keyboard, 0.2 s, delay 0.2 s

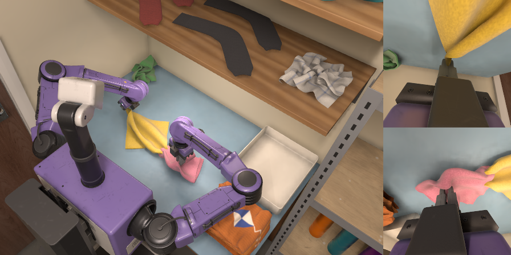R 2 1129 773, 0 100 0, -67 0 74, 8. L -276 1134 1082, -42 83 36, -64 0 -76, 3. Base. Camera 1189, 3 76 65, 100 -4 0

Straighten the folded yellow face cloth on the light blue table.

R> a3 f5 s2 x3 L> f1 s1 x1
